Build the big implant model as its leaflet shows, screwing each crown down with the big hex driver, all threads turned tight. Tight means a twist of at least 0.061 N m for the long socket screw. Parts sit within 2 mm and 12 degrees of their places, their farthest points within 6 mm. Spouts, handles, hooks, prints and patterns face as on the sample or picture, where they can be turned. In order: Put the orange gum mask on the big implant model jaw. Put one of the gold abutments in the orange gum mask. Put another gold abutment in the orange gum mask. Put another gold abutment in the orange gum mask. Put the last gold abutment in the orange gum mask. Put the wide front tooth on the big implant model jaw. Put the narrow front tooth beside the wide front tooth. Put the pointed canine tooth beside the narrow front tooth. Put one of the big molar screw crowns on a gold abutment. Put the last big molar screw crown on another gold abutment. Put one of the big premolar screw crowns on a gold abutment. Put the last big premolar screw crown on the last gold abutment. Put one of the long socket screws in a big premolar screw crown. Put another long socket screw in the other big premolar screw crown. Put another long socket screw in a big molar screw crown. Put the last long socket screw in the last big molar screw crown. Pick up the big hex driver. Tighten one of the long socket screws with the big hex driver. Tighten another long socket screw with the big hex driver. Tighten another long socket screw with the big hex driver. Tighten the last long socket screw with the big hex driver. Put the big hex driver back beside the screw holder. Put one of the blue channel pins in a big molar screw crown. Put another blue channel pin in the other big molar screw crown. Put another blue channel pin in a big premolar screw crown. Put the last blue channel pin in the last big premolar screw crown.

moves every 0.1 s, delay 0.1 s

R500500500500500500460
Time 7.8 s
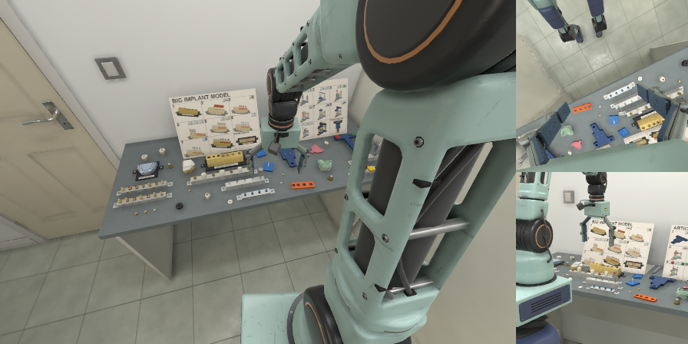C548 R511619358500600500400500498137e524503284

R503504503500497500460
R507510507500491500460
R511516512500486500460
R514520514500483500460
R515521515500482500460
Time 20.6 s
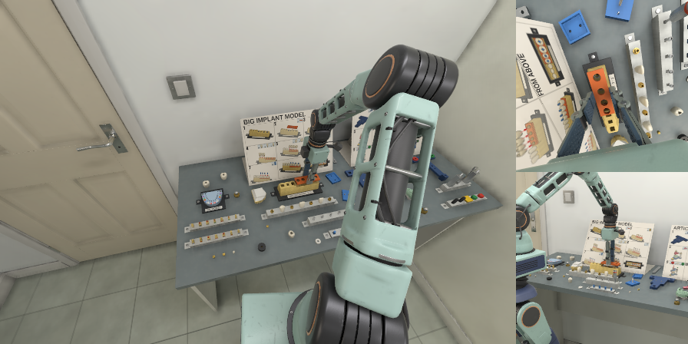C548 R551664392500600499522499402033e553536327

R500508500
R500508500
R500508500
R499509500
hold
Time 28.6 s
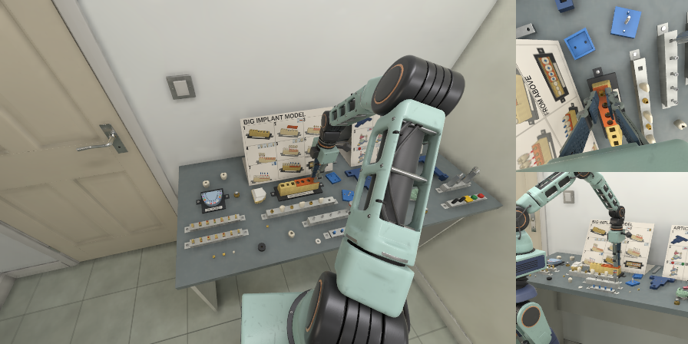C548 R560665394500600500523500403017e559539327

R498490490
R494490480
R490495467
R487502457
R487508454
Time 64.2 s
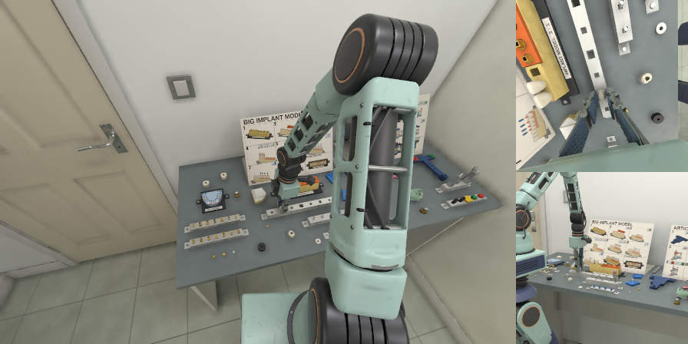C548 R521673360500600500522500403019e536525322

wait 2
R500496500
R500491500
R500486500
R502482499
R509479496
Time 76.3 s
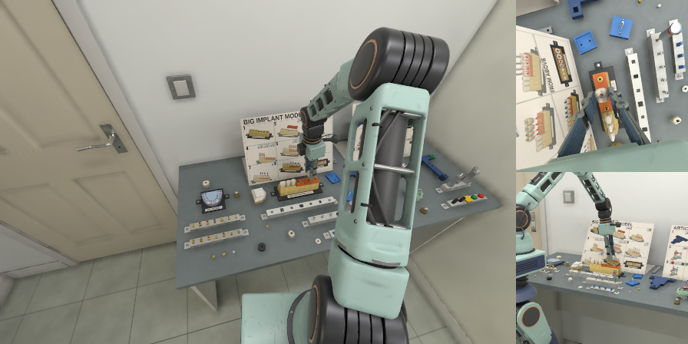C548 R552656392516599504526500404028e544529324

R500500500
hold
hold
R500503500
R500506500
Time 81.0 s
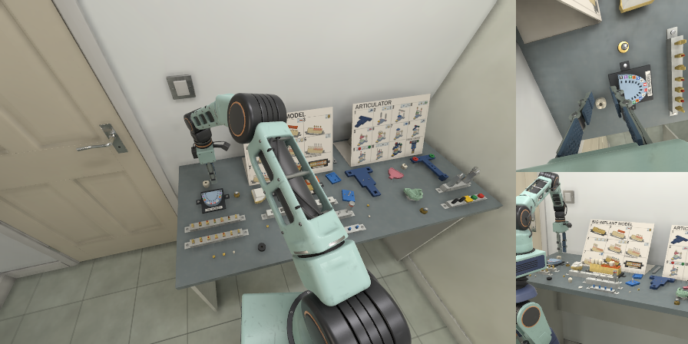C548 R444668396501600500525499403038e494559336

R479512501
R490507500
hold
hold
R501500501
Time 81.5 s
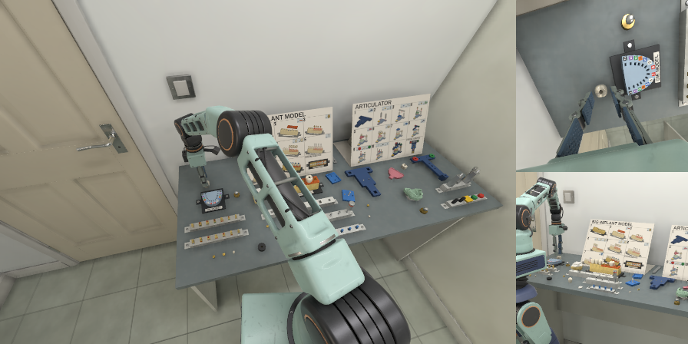C548 R438671396500600500525500403038e490564336

R500501501500501501500
R500503501500502501500
R501506501500503500500
R501509501
R500511500
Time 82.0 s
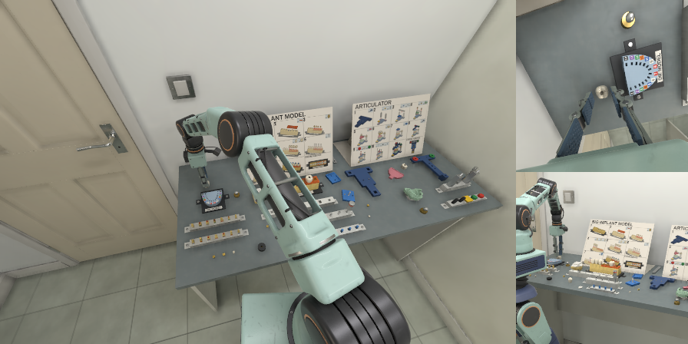C548 R438673397500600500522500402038e490566337

R500512500
R500512500
R500508500
hold
hold
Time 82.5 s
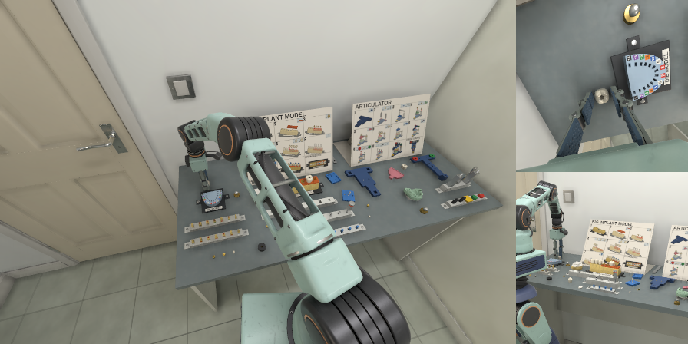C548 R438678397500600500522500402038e489569337

R500500500500500500461
hold
hold
hold
hold
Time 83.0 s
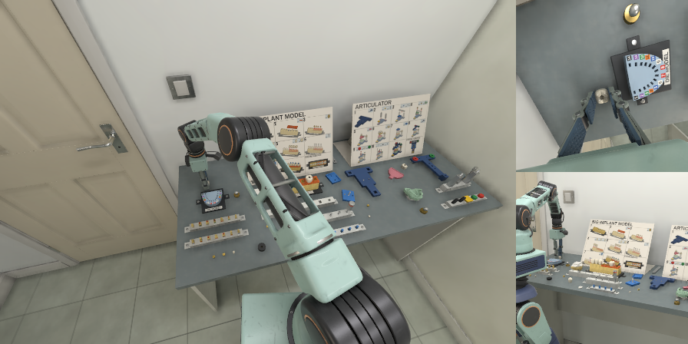C548 R438678397500600500522500402028e489569337

hold
R500497500
R500493500
R500488500
R501485500
R510482500
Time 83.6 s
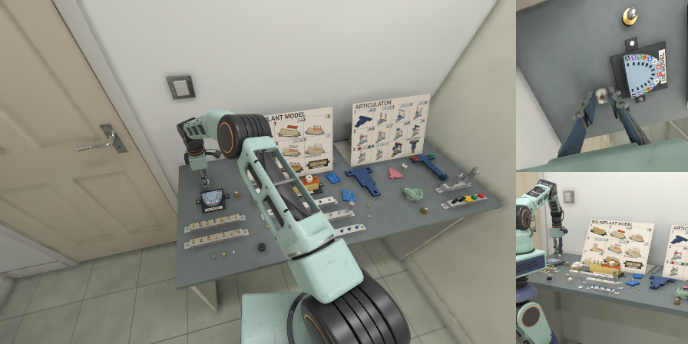C548 R438674397500600500522500402028e490566337

R521480500
R535480500
R545483499
R551486500499499500500
R552488500
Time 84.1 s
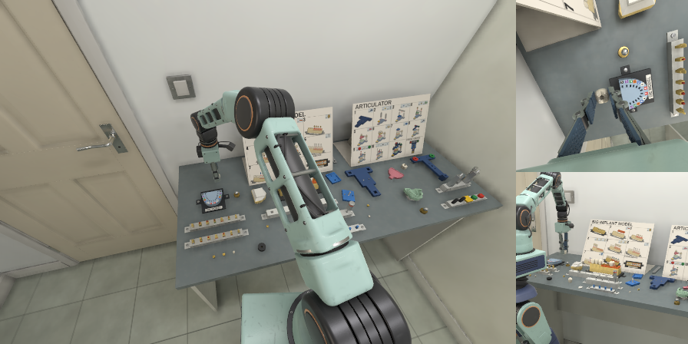C548 R458664397499600500522501403028e503550336

R552491499
R553492499
R552492499
R553492500500499500500
R553493499
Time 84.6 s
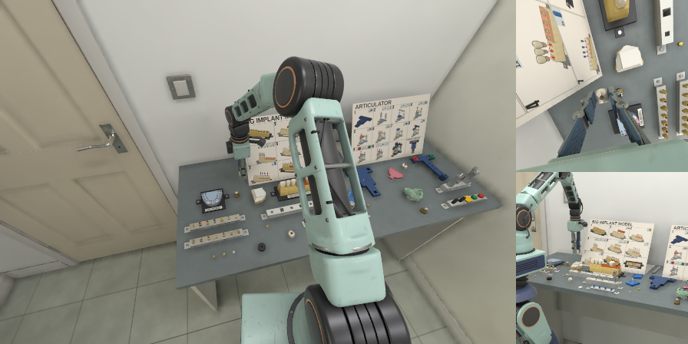C548 R486660396499600500523501403028e521539333

R553494499
R552495500
R553495500499499499500
R553496499
R553496499
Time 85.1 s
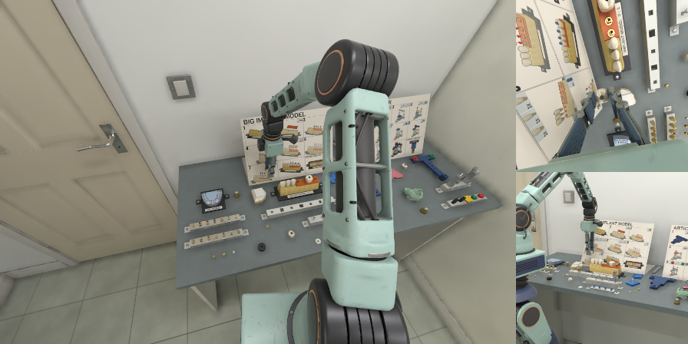C548 R515657395499600500524500403028e537534329

R553497499
R553498499500499500500
R553498500
R553498500
R551500499500500499500
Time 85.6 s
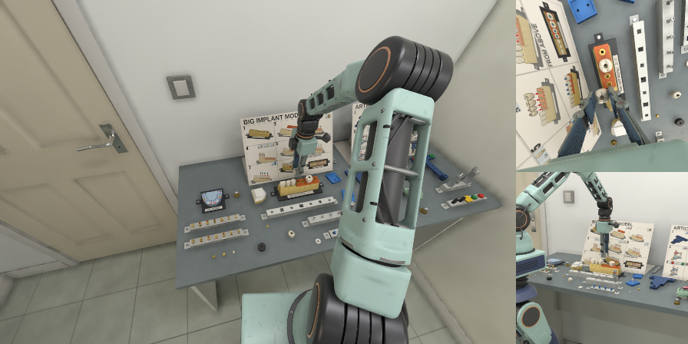C548 R544655395499600500525500403028e552533325

R547502499
R535503499
R523504500
R511503500
hold
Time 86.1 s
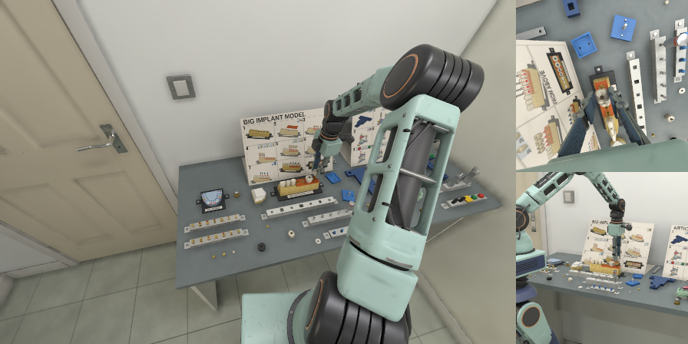C548 R561657394499600500525500403028e559535324

hold
hold
R499503500500499500500
R499505500
R499508500
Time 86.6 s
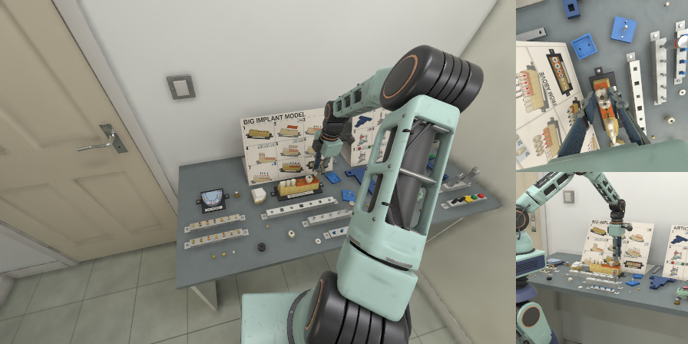C548 R560658394500600500526500404028e559536324

R500509500
R500509500501500500500
R500508500
R500508500
R500508500
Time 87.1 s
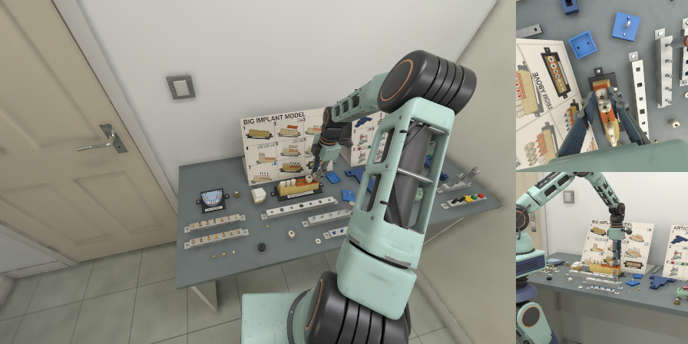C548 R560663394500600500526500404028e560538326

R500509500
R500508500
R500505500
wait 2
R500502500
R500501500500500500510
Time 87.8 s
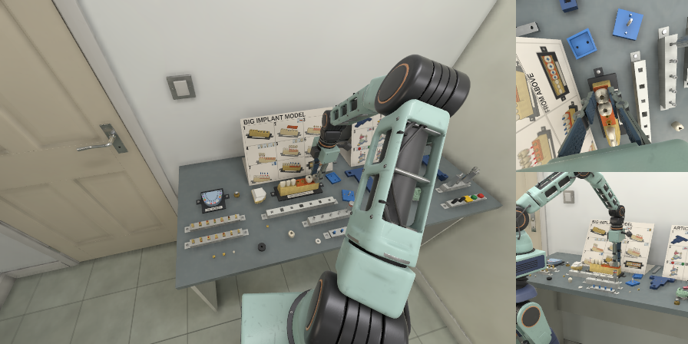C548 R560665395500600501526501404028e560539327

R500500500
hold
hold
hold
hold
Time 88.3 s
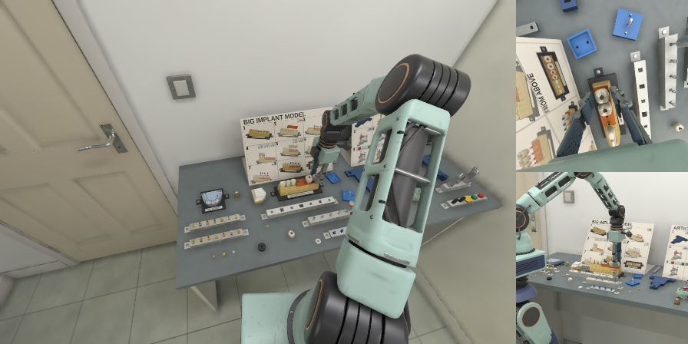C548 R560665394500600501526501404038e560539327

R500497500
R500494500
R500490500
R501487501499500500496
R508485505499499500500
R515487511500497500500
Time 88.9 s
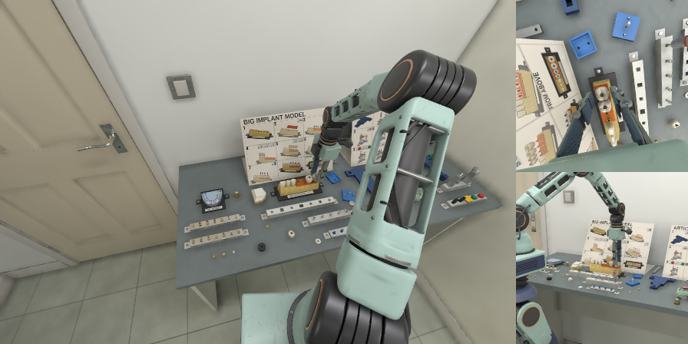C548 R561660395500600500526500404035e560537325

R523498517500495500500
R526510518500493500500
R521516514500495500500
R511514507
R503508503
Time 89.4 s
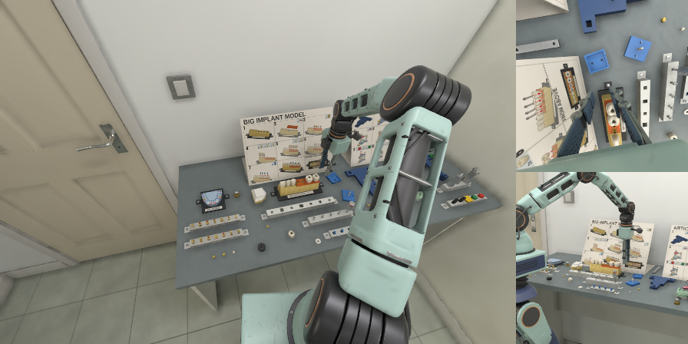C548 R572662402499600500535500406034e565546329

hold
R500500500
R500500499500499500500
hold
R500500500500500500500
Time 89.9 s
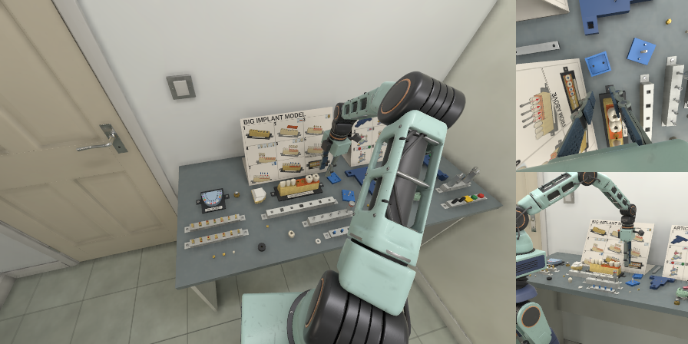C548 R572663403500600500535500406034e566546329

hold
B500498500
B500496500
B501492500
R500500500 B502489500
B502486499
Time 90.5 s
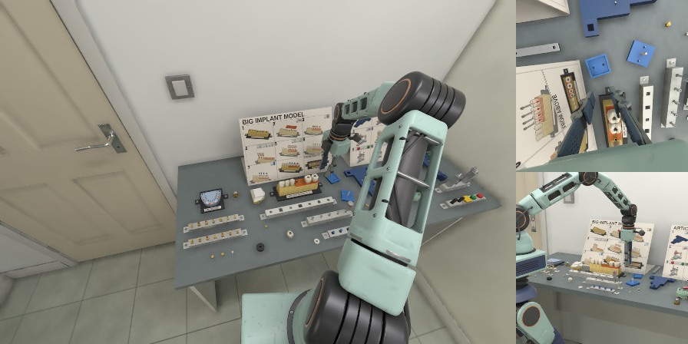C548 R572663403500600500535500406034e566546329

B502484499
B502481499
B503478500
B504475499
B504473499
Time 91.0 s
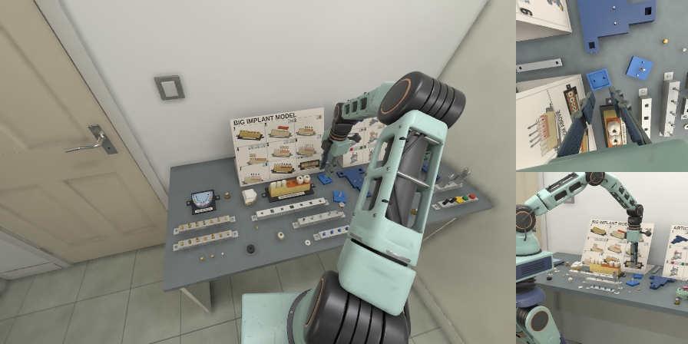C548 R572663403500600500535500406034e567546330

B504471499
B504469499
B504467499
B504465499
B505464499
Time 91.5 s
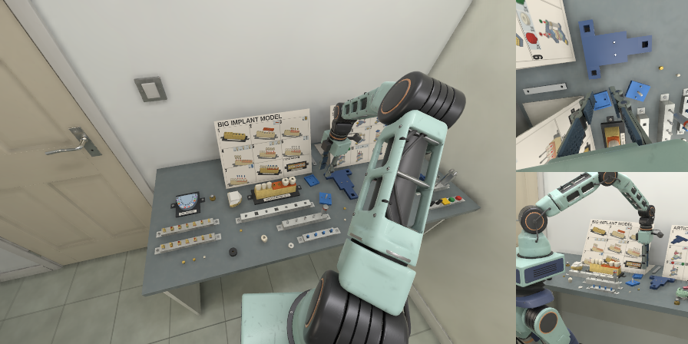C548 R572663403500600500535500406034e567546329

B505463499
B505462499
B505462499
B505461499
B505460499
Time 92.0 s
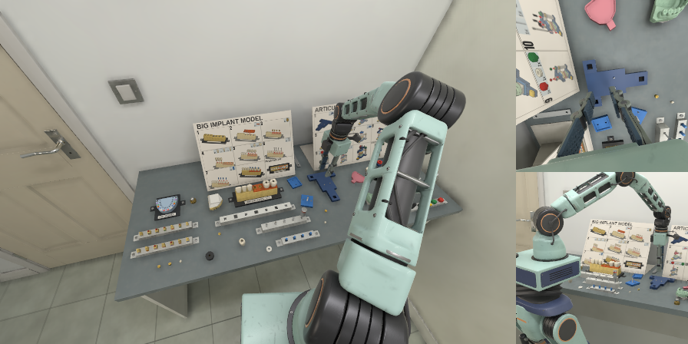C548 R572663403500600500535500406034e568546330

B505460498
B506461498
B506462499
B505462499
B504463499
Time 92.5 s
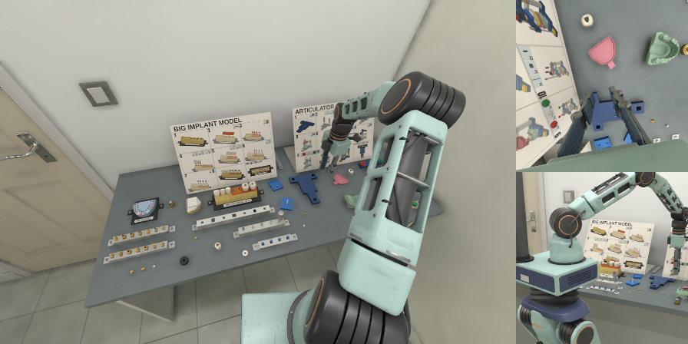C548 R572663403500600500535500406034e568546329

B505464499
B505466499
B504467499
B504469499
B504472499
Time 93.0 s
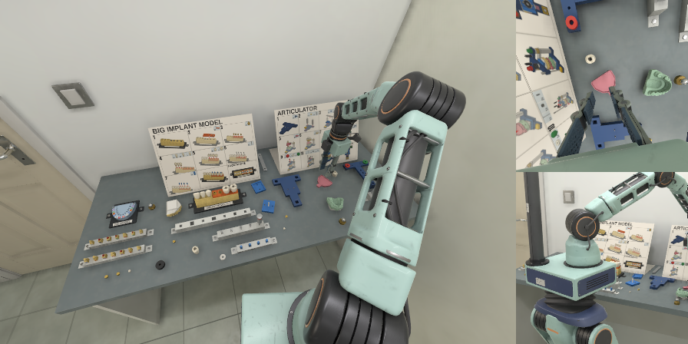C548 R572663403499600500535500406034e567546329

B504474499
B503476499
B503478499
B502481500
B502484500
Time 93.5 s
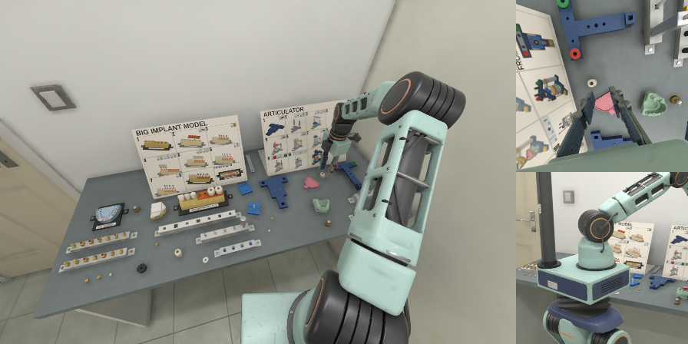C548 R572663403499600500535500406034e566546329

B502487500
B501490499
B501494499
B501497500
hold
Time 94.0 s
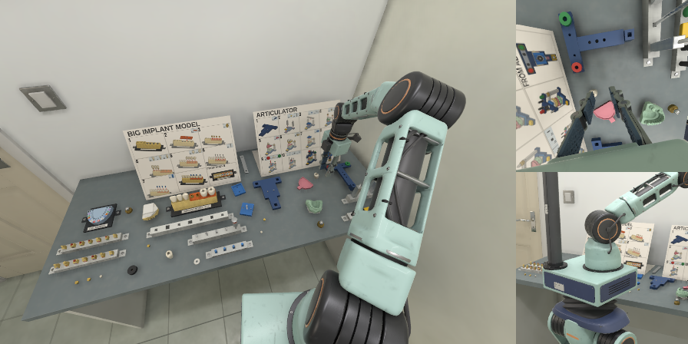C548 R572663403499600500535500406034e565546329

hold
hold
hold
R497504503
R493508507500499500500
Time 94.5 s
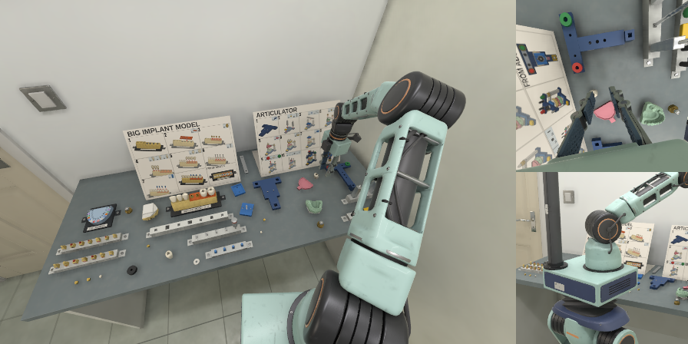C548 R572664403500600500535500406034e565547330

R489513511
R488516513500499500500
R490514511
R494510508500499500500
R497505504
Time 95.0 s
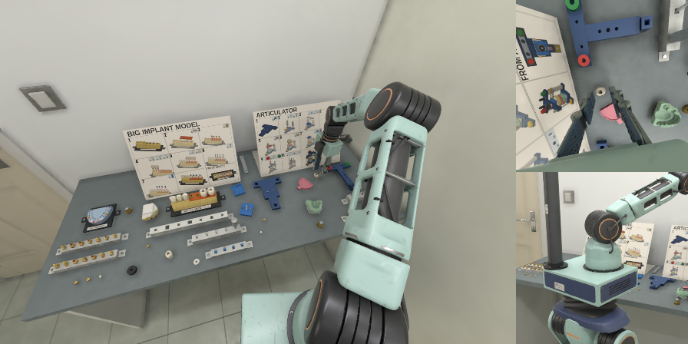C548 R567670408499600499536500407034e563554335

hold
hold
hold
R500503499501499500500
R500506497501498500500
